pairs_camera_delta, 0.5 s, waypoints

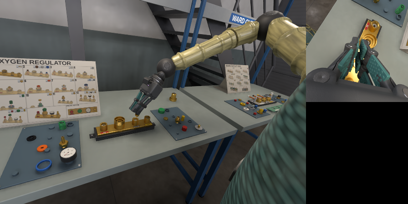R -77 32 629, -59 80 -2, -61 -43 67, 5. Camera 1334, 14 -88 -45

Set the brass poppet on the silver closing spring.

position x=-75 y=+0 z=-12 rotation rx=+0.3 ry=+0.3 rz=+0.4 grip=-4
